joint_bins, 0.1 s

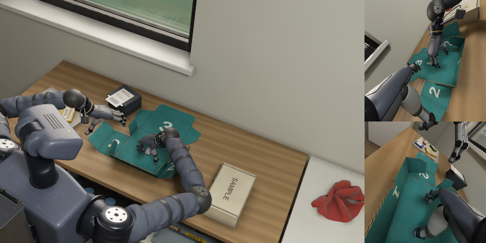R joints 70 25 -79 80 89 -55 -30, 566 -4 796, 1 0 -100, 21 98 1, 74, tips 15 1 124, 23 92 125, 6 88 125, -10 40 65, -22 40 58. L joints 62 56 -57 120 66 -68 23, 500 167 903, 3 -2 -100, -80 59 -3, 96, tips 15 30 111, 21 -126 109, 4 -128 109, -12 -127 108, -29 -121 88. Torso joints 602. Base. Camera -410 -649 2160, 64 33 -70, 52 -85 8

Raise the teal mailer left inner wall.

128 128 128 128 128 128 128 194 128 128 128 128 128 128 128 128 128 128 128 128 128 128 128 133 113 124 129 111 101 166 255 128 132 126 128 128 129 128 129 130 128 129 129 128 128 129 128 128 128 128
